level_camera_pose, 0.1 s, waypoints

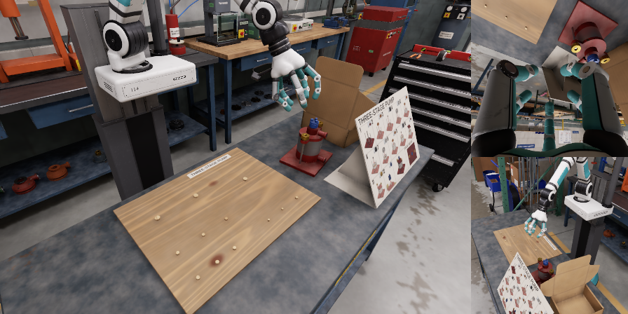R 200 307 723, 45 87 -20, 86 -36 37, 70, tips 0 -43 147, 41 -13 147, 25 35 147, -25 35 147, -41 -13 147. Base. Camera 609, 1 59 81, 100 -1 0
R550577431545587480586464537070t500500500i500500500m500500500r500500500l500500500 B500500500

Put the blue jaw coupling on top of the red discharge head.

done
